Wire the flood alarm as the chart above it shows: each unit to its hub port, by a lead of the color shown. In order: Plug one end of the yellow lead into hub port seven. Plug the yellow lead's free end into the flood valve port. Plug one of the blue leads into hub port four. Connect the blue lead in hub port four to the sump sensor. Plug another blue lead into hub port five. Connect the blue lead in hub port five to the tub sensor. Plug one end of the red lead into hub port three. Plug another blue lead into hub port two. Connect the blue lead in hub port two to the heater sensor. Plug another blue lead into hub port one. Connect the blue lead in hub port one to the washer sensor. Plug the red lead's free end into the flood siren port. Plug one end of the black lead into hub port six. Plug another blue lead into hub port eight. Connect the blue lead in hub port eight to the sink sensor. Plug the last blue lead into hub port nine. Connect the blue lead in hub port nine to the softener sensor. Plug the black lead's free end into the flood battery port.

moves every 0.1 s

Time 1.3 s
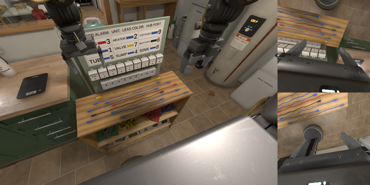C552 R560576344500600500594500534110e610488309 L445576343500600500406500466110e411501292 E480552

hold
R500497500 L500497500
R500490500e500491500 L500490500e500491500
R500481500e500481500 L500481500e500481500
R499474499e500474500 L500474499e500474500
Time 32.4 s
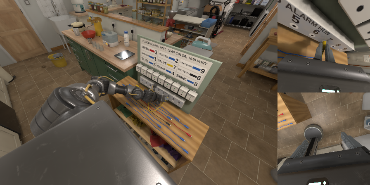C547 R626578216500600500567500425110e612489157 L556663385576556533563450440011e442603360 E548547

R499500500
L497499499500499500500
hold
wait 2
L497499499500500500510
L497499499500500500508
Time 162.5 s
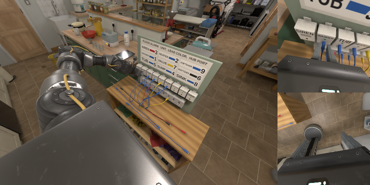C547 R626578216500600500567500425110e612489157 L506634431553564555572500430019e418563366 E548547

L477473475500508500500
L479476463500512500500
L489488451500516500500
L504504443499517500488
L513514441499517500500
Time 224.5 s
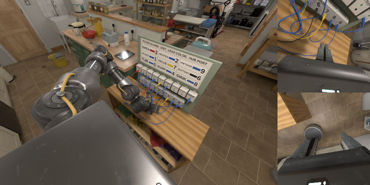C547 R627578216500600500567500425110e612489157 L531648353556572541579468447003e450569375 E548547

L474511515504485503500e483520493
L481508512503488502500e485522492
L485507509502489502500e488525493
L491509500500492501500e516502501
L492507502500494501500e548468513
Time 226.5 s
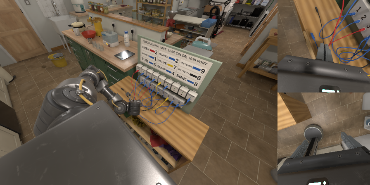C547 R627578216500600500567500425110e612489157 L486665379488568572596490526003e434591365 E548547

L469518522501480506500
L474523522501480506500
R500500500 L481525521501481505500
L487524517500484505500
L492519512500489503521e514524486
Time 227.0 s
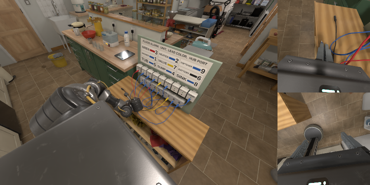C547 R627578216500600500567500425110e612489157 L474676389459565564583499555003e436606356 E548547

L497510506500494502500e510513493
Le506504499
hold
hold
hold
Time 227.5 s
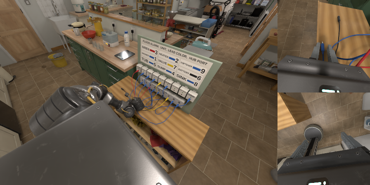C547 R627578216500600500567500425110e612489157 L473679391454564561580500560024e438610354 E548547

L500501500500507500504
L500502501500514500500
L499503501500518500500
L499503501501517500500
L499505501500512499500
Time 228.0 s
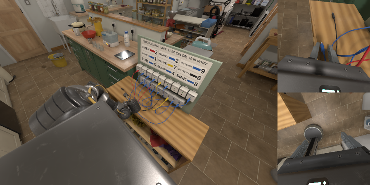C547 R627577216500600500567500425110e612489157 L473680391467564569591501542028e432608353 E548547

L498507502500505499486
L499507502
L501503503
L503501503
L503501503
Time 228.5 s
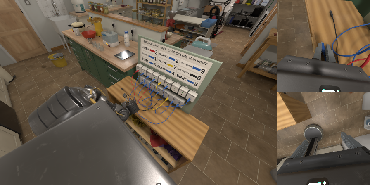C547 R626578216500600500567500425110e612489157 L473682393471564571592500538015e429612349 E548547

L502503501
L500504501
hold
L500502500
hold
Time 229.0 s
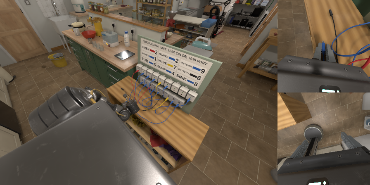C547 R626578216500600500567500425110e612489157 L473683393471564571592500538015e429613348 E548547

L500501500500500500493
L500500500500500500493
L500500500500500500493
L500501500500500500494
L500501500500500500494
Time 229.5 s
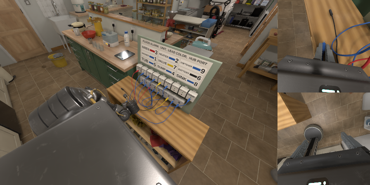C547 R626578216500600500567500425110e612489157 L473683393471564571592500538011e430613348 E548547

L500500500500500500495
L501496498500501500500
L503489495499502500500
L506482488497506501500
L510481478495512501500
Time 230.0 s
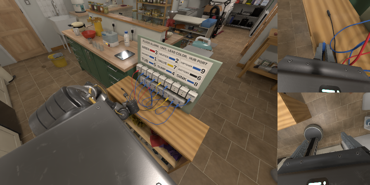C547 R627577216500600500567500425110e612489157 L475679390474566571594501533010e430608352 E548547

L513481471493517502500
L515482469492519502500e498471518
L518480472492520502500
L522477476493520503500
L527474483494520504500
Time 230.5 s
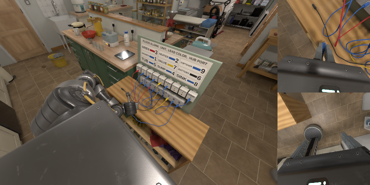C547 R627577216500600500567500425110e612489157 L484669377494573568600507501011e429595361 E548547

L532470489495520505500
L537468493496520505500
L541469495497520505500e514504503
L547472496499520505500e523507504
L553475495501520506500e531509504
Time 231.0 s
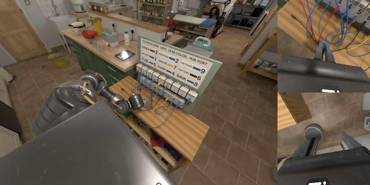C547 R627577216500600500567500425110e612489157 L504654373510577563593515467011e433595362 E548547

L557477494502519506500e536509505
L558477492504518505500
L558476490505517503500
L556474489507516502500
L555473491508514501500
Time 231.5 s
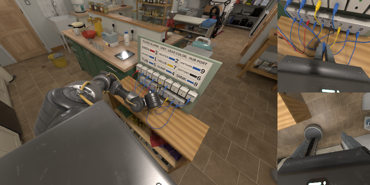C547 R626578216500600500567500425110e612489157 L532642369523573565578526443011e452598364 E548547

L555473495509513500500e542494505
L553479503509512499500
L549489516510511498500
L540498523509508497500
L527502522506505497500
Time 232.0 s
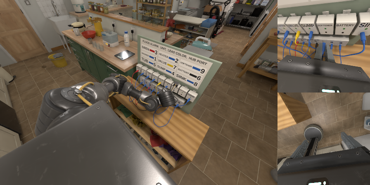C547 R626578216500600500567500425110e612489157 L555635374536562570568534435011e467601363 E548547

L514502516
L505501509
hold
hold
L499500500
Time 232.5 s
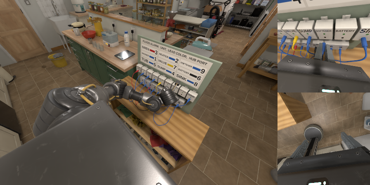C547 R626578216500600500567500425110e612489157 L558636377538560570568534435011e468607359 E548547

hold
hold
hold
hold
L502500502502501498500
L504500504504502497500e495490508
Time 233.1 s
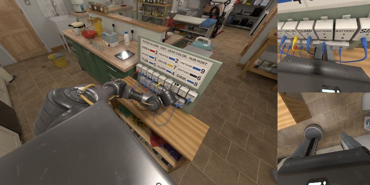C547 R626578216500600500567500425110e612489157 L558636378539559571568534435011e467606359 E548547

L506499506504501497500
L506499507
L507500506
L507501508
L508500508
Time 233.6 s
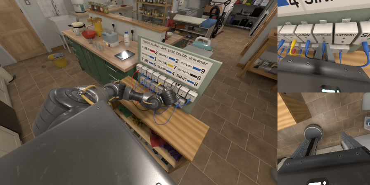C547 R627578216500600500567500425110e612489157 L561636381540557572568534435011e467609358 E548547

L508498510e500510492
L508498510e500505496
L508498510e500503498
L507498508e500498501
L506497506e499497502
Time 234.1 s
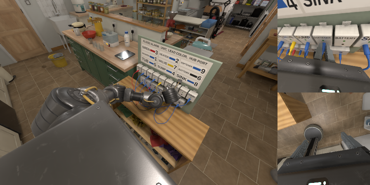C547 R627577216500600500567500425110e613489158 L563636382539558571568534435011e468612355 E548547

L503498504e498493505
L501498502e497490508
L499498500e495489508
L498498498e495489508
L498498498
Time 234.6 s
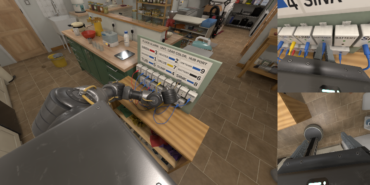C547 R626578216500600500567500425110e612489157 L562636381540557572568534435011e465609357 E548547

hold
L498498499
hold
R499499500 L497498499
L497498499500500500510
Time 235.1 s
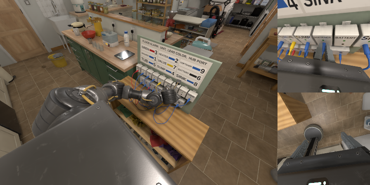C547 R626578216500600500567500425110e612489157 L562636381541556572568534435011e465609358 E548547

L497498499500500500508
hold
hold
L500499499
R501501499
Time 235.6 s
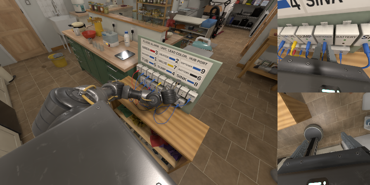C547 R627577216500600500567500425110e612489157 L562636381541556572568534435019e465608358 E548547

L500498496
L496493490
L490484480
L483476471
R499499500 L476473466500499499500
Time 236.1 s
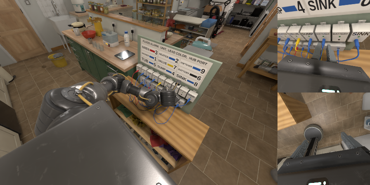C547 R627578216500600500567500425110e612489157 L557629373541556572568534435019e465600364 E548547

L467474468500497499500
L459484482501494497488e486465517
L453498504502491495500e475467514
L451511523502489493500
L450516531502488493500
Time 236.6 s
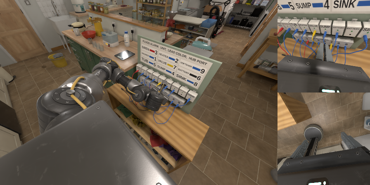C547 R627578216500600500567500425110e612489157 L536626372536550579578530445004e457582372 E548547

L451517533502488494500
L452516533502487494500
L451515533501486495500
L451514533501486495500e474483499
L451514534500486495500e476483499
